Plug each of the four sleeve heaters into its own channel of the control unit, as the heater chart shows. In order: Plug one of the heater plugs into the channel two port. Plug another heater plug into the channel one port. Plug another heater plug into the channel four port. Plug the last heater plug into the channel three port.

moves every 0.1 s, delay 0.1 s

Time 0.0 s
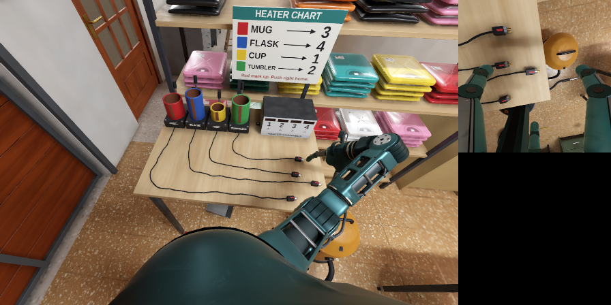C553 R594653339506600506568500426147t500416653i573542653m427542653e552617285

hold
B504500500
B515500500
B531500500
B545500500
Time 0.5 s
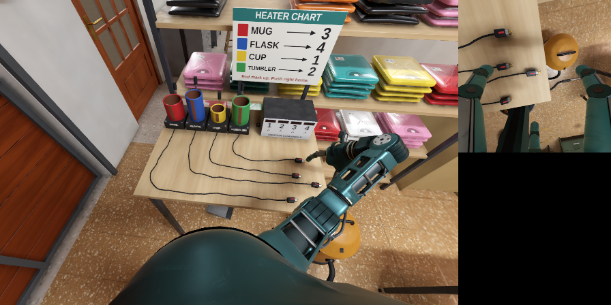C553 R594653339506600507568500426147t500416653i573542653m427542653e552617285

B555500499
B560500499
B561500499
B556500500
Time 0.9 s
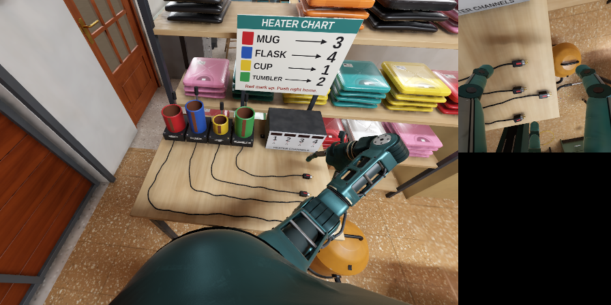C554 R594654338507600506568500426147t500416653i573542653m427542653e553617281

B548500500
B535500500
B520500500
hold
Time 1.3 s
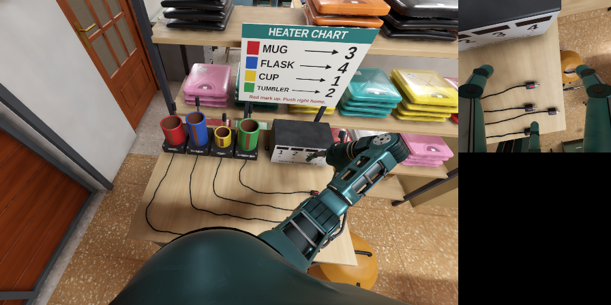C554 R594654338507600505568500426147t500416653i573542653m427542653e553617282

hold
hold
hold
hold
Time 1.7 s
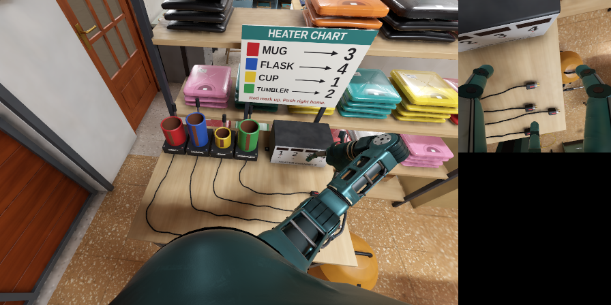C553 R594653339506600506568500426147t500416653i573542653m427542653e552617286

hold
hold
hold
hold
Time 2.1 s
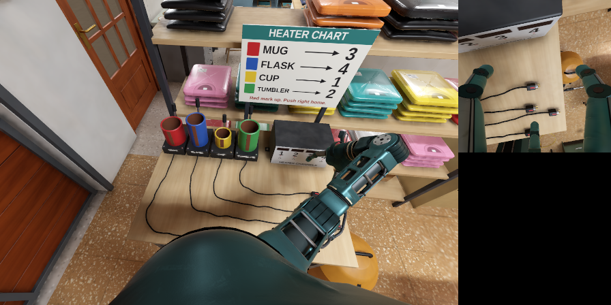C554 R594653338507600506568500426147t500416653i573542653m427542653e552617284

hold
R497503500500501499500t500503500i498499500m502499500
R494505499500502497500t500508500i493496500m507496500
R493506497500503495500t500512500i490494500m510494500
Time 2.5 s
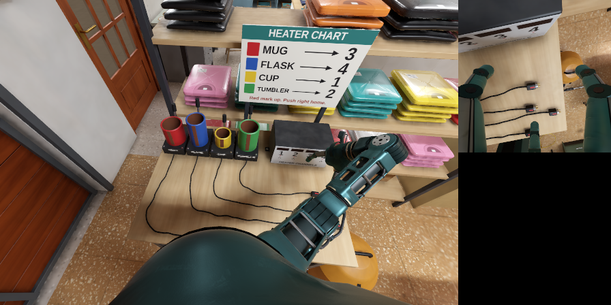C553 R593654338507600506567499426147t500418653i571541653m429541653e552618284

R493505497500503493500t500510500i490495500m510495500
R492505497499504492500t500508500i491495500m509495500
R492505498499505491500t500505500i491495500m509495500
R492506498500505491500t500505500i491495500m509495500
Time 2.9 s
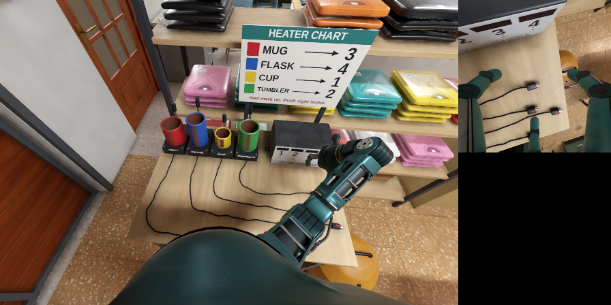C553 R591656338516599505563494423123t500430653i561535653m439535653e546624283

R492506498500505491500t500506500i491495500m509495500
R493505497500505491500t500507500i491495500m509495500
R493505497499505491500t500508500i490494500m510494500
R492506497499504491500t500508500i490494500m510494500
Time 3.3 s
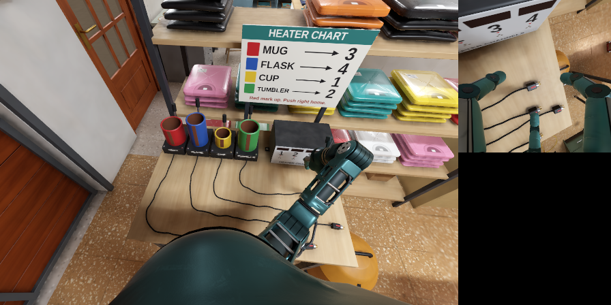C553 R588658336531595503555485418099t500438653i548528653m452528653e538631281

R492506498500504491500t500508500i490494500m510494500
R493506498500505491500t500508500i490494500m510494500
R493505498500505491500t500508500i489494500m511494500
R493506498499505491500t500510500i489494500m511494500
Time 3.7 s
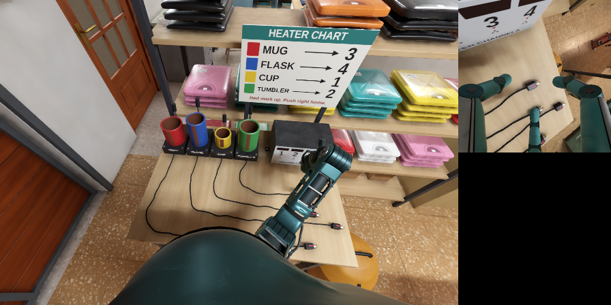C553 R585661335542591500547478415074t500448653i536521653m464521653e531636278

R492506498499505491500t500512500i489494500m511494500
R493506498500505491500t500512500i495497500m505497500
R493506497500505491500t500513500i495497500m505497500
R493507497500505491500t500513500i496498500m504498500
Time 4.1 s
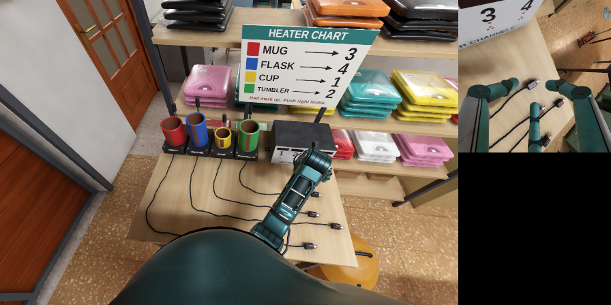C553 R583663334554584496538472412048t500462653i526515653m474515653e524640276

R493507498500505491500t500504499i493496498m507496498
R494507499500505491500t500513495i481489491m519489491
R494508499499504491500t500503499i497498499m503498499
R494508498499504492500t500511497i491495496m509495496
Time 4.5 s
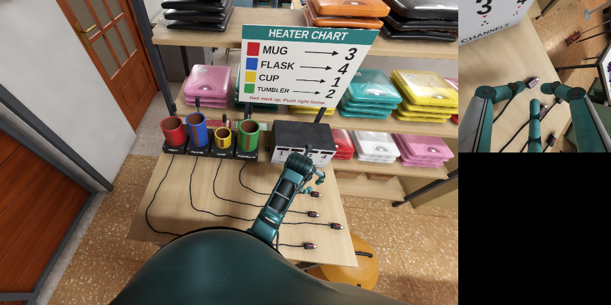C553 R581665333563577491527467409021t500475650i514508649m486508649e517643273

R495508498500504493500t500497502i510506504m490506504
R495508498500503494500t500497502
R495507499500502496500
R497504499500501498500
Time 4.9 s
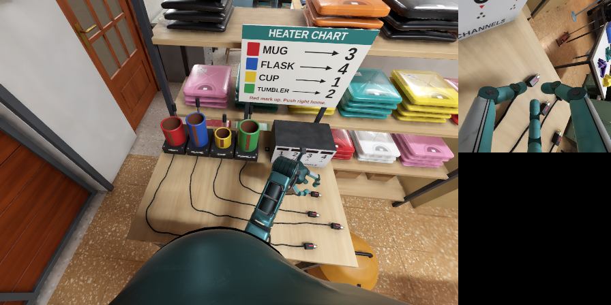C553 R579669332570570488520464409031t500475652i520512651m480512651e512645270

hold
hold
hold
R506506498
R513511496
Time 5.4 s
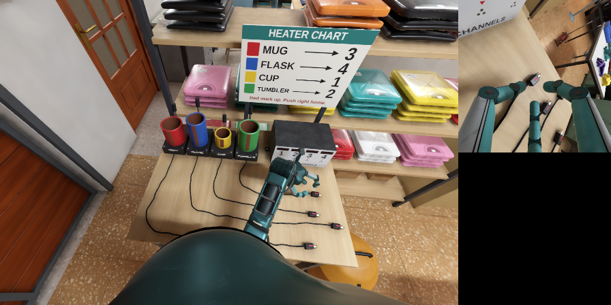C553 R578669332571570487519464408035t500474652i522513652m478513652e511646269

R518516495
R519517496500500499500
R516516497
R513512498500500500500
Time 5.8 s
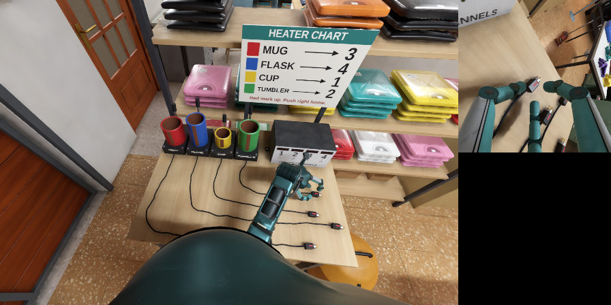C553 R585675331571569487518464408035t500474652i522513652m478513652e513646268

R509509498
R506506498
R503503499
hold
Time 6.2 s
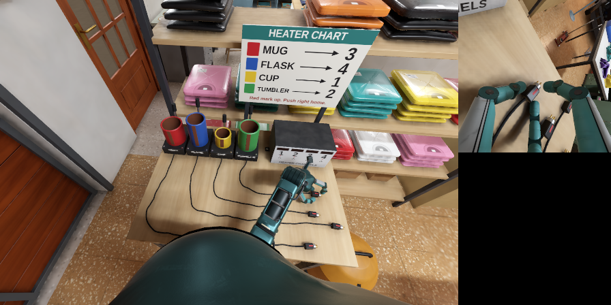C553 R589679330571570487518464408035t500474652i522513652m478513652e514645268

hold
Rt500503500i498499500m502499500
Rt500508500i494496500m506496500
Rt500512500i490494500m510494500
Rt500507500i490494500m510494500
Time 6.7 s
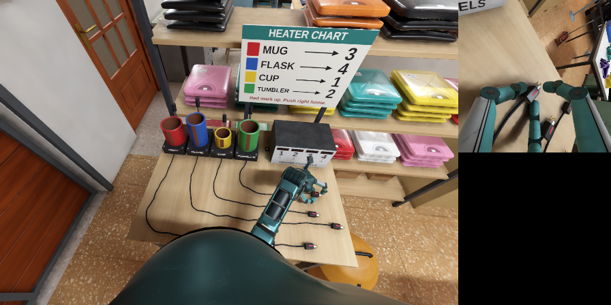C553 R589679330571569487518464408033t500476652i522513652m478513652e514645268

Rt500506497i492495496m508495496
Rt500516490i482489487m521488485
Rt500527483i474485477m531482474
Rt500527483m532482474
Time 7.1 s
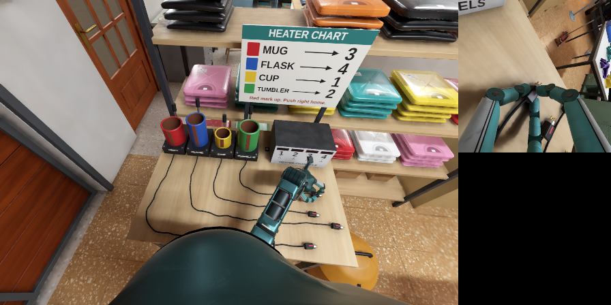C553 R589679330571569487518464408012t500483652i508504648m485509652e514645268

Rt500525485i484491488m530483477
Rt500526484m531482475
Rt500527482m532481473
R500500500t500525484i488493493m530482476
R499494500500499500500t500526483i487492492m531481474
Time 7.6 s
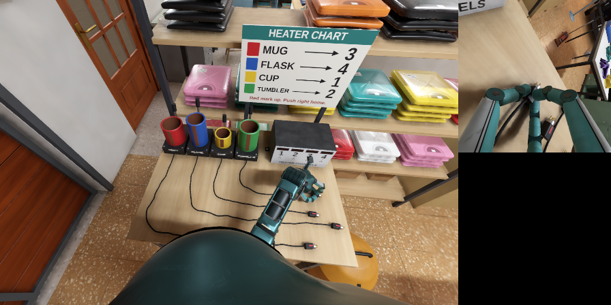C553 R589679330571569487518464408008t500484651i504502644m485509651e515645268

R499487501500497500500t500525484i489493493m530481475
R497481502501493499500t500520488i495497498m523484482
R495480503501488499500t500519489i496497499m523484483
R492481503501481498500i496497499m523484483
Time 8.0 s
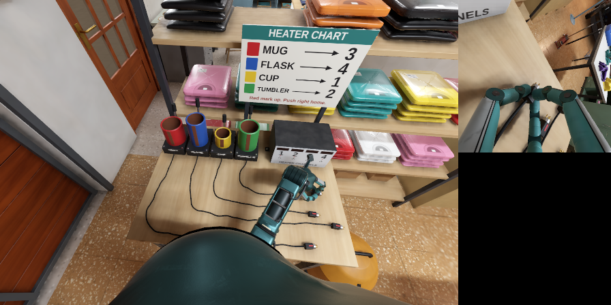C553 R588675330572569491523464409008t500484651i504502645m485509651e514645267

R490482505501476498500i496497499m523483483
R488485507502472497500i497497498m523483482
R487488509503469497500t499523486i493495495m526481478
R486492510502467497500t499525484i489493493m529479475
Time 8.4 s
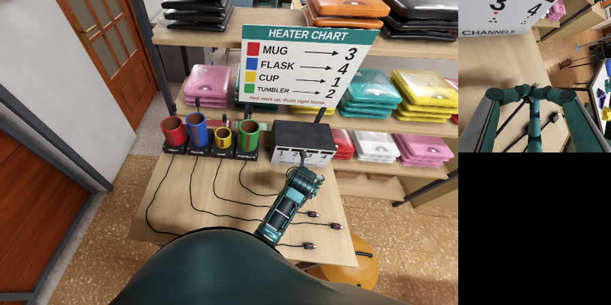C553 R584667333573567516549465420009t500484651i504502646m485509651e513647262

R486495512502467497500t499528481i487492490m531478471
R487498514502467497500t499528482i487492491m531477472
R488500515503467497500t499527482i487492491m531477472
R488501515503467497500t499527481m531477471
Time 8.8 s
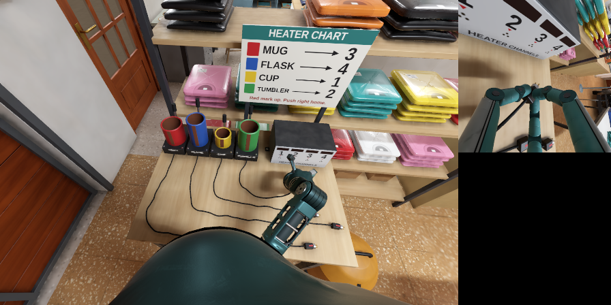C553 R579665338563563546576465445008t500484651i504502645m485509651e514648259

R489503516502467497500t499528481i488492491m531477471
R491504517502468497500t499528482i488492492m531477471
R493506518502470497500t499528482i488492492m531477471
R495508519502475497500t499528481i489493492m531476470
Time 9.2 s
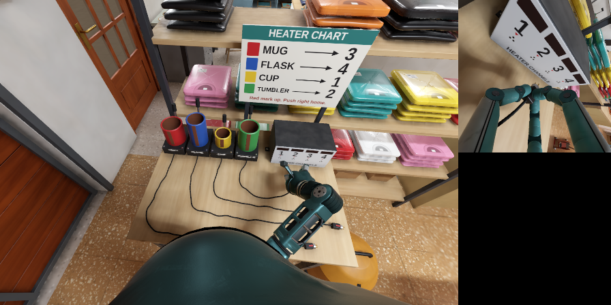C553 R573666346533558574592462489008t500484651i504502645m485509651e521645262

R496508519501480498500t499528481i489493492m531476470
R498507515500487499500t499526483i492494495m529477473
R499505511500492499500t499522487i498498500m524479479
Rt499521488i500499501m523480481
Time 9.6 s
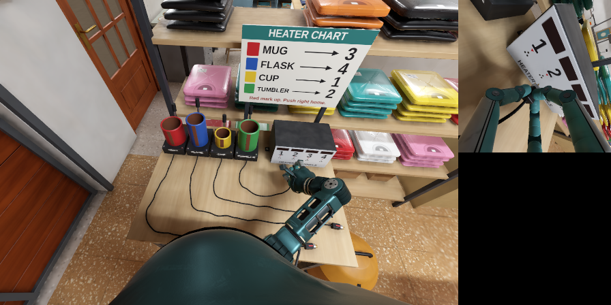C553 R571669353513556582590459514008t500484651i504502645m485509651e529641269

R500500502500499500500t499521488i500499501m523480481
Rt499521487i500499500m523480480
Rt499521487i499498499m523479480
Rt499521487i498498499m523479480
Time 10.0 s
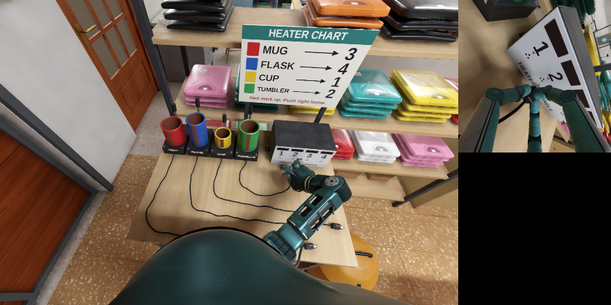C553 R571670355509556582589459518009t500484651i505503647m485509651e530640270

R501500501501500500500t499521487i498498499m523479480
R501499502502500499500t499521487i498498499m523479480
R501499505502500499500t499521487i499498499m523479480
R501500506t499521487i499498499m523479480
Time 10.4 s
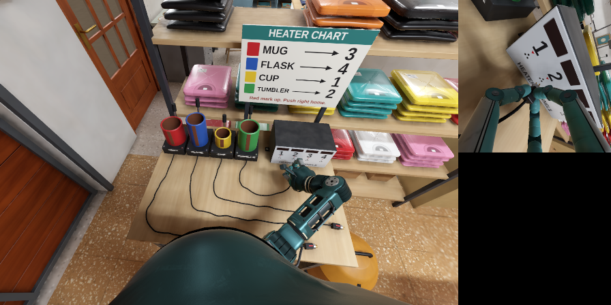C553 R571670356510555583589458517010t500484651i505503647m485509651e530640270

R501500507t499521488i499498500m523479480
R500500506t499522487i499498499m523479479
R500500505t499522487i498498500m524478479
R500500504t499523486i497497498m525478478
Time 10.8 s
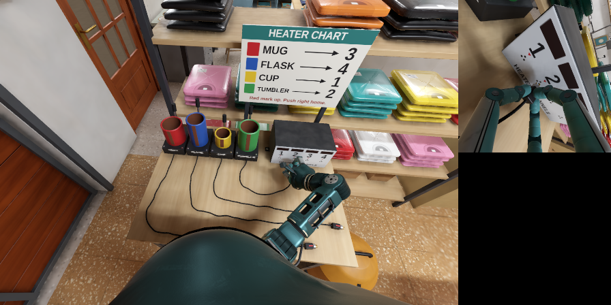C553 R571669358510554584589458517010t500484651i506503647m485509651e531639271

R500499504t499523486i497497498m525478478
R500499505t499523486i497497498m525478478
R501499507t499523486i498497499m525477478
R502500508t499526483i494495496m528476474
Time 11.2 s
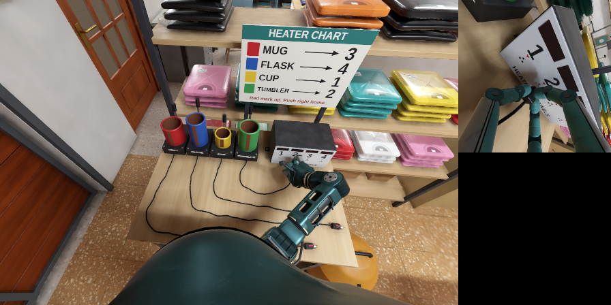C553 R571670360510554583589458517009t500484651i505503647m485509651e531638273

R502500510t499528481i491494494m530475470
R502500512t499529480i490493493m532474469
R502501512t499527482i490493493m530475471
R502501511t499527483i491493494m530475472
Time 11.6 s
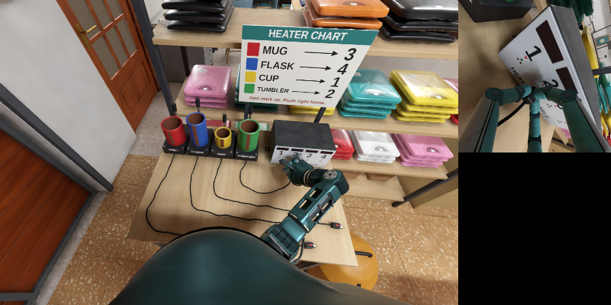C553 R572669362510555583589458517009t500484650i505503647m485509650e533637275

Rt499527483i491493494m530475471
Rt499527482i491494494m530475471
R501500505t499527482i491494494m530475471
R501500502t499527482i491494494m530474471
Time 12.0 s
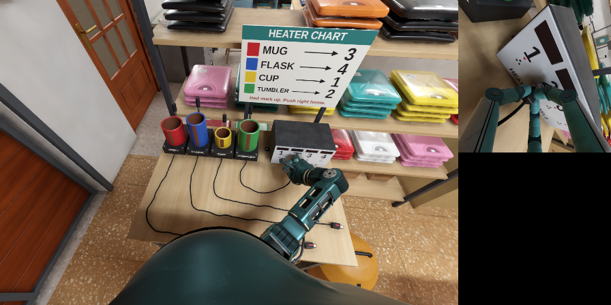C553 R572670363510554583589458517009t500484650i505503647m485509650e533637275

R500500500t499527483i492494495m530474471
R500500498t499527483i491494495m530474471
Rt499527482i491494494m530474471
Rt499527482i491494494m530474471
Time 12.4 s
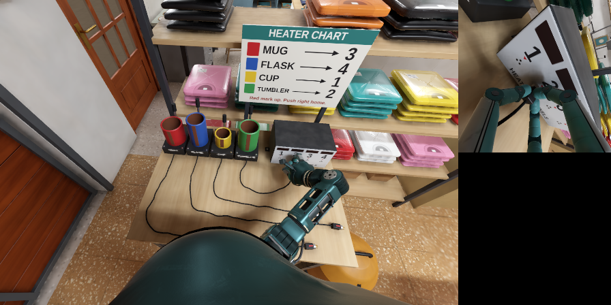C553 R572669362510554584589458517009t500484650i505503647m485509650e532638273

Rt498525484i494495496m527475474
Rt498520489i502500501m521478481
Rt499515492i502500501m518486487
Rt500505497i501500500m506494496
R500499500t500499500m501500500
R500499499m499500500
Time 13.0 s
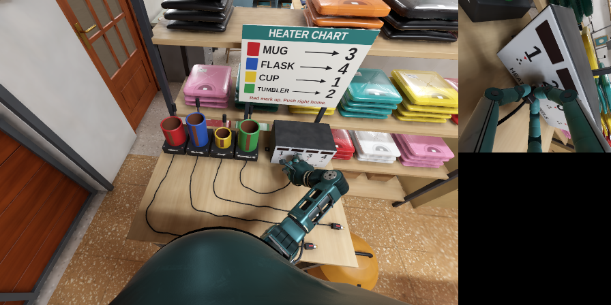C553 R572670362510554584589458517011t500483651i506504648m484509651e532638273

R500499498t500499500i502501500m499501500
R500498495t500499499m499501499
R499496492500501500500t500496500i507504502m496502500
R499493484500505501500t500494500i511506503m495503500
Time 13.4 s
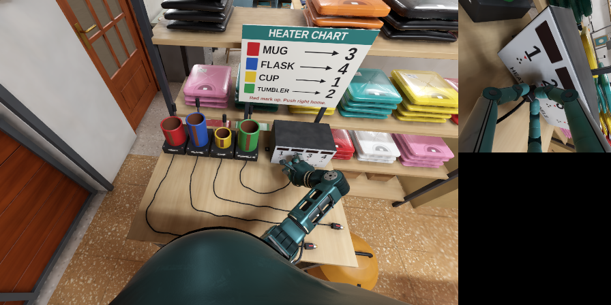C553 R572669360510554584589458517016t500480651i508504648m482510651e532638273

R498491477499509501500t500493501i512507503m496502501
R497492473499515502500t500497501i509505503m498501501
R496493472499521503500i506503502
R496495472498527503500
